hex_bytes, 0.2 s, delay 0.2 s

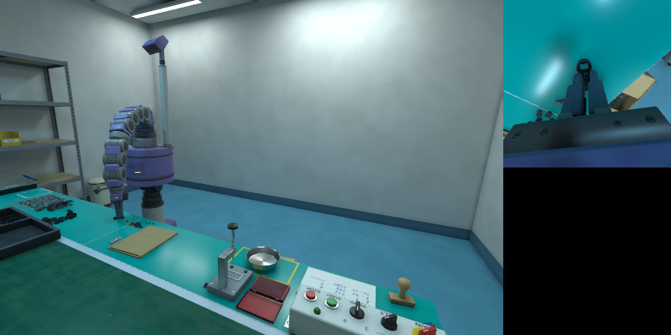R -655 501 1136, 0 100 0, -35 0 94, 11. Base. Camera 520, 0 21 98, 100 -1 0

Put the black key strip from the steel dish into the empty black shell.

7FA7FD7FB800800800D27800800800
